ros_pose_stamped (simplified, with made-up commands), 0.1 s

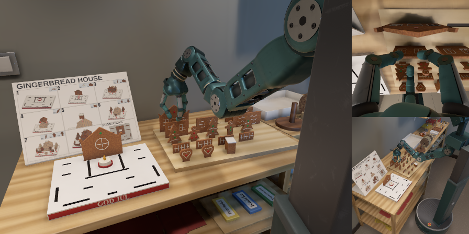R 580 245 106, 0 0 -100, -22 -98 0, 34, tips 0 -25 152, 22 13 152, -22 13 152. Base. Camera -325 243 448, 93 0 -36, -1 -100 -2
pose: {position: {x: 0.5802, y: 0.2450, z: 0.1058}, orientation: {x: 0.994, y: -0.110, z: 0.001, w: 0.001}}
gripper: {position: 0.0339}
thumb: {thumb_x: 0.0000, thumb_y: -0.0255, thumb_z: 0.1523}
index: {index_x: 0.0219, index_y: 0.0126, index_z: 0.1523}
middle: {middle_x: -0.0217, middle_y: 0.0125, middle_z: 0.1522}
base: {forward: 0.0000, left: 0.0000, turn_left: 0.000}

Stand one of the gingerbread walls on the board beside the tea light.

pose: {position: {x: 0.5803, y: 0.2451, z: 0.0962}, orientation: {x: 0.994, y: -0.110, z: 0.001, w: 0.001}}
gripper: {position: 0.0254}
thumb: {thumb_x: 0.0000, thumb_y: -0.0205, thumb_z: 0.1523}
index: {index_x: 0.0179, index_y: 0.0106, index_z: 0.1523}
middle: {middle_x: -0.0177, middle_y: 0.0105, middle_z: 0.1522}
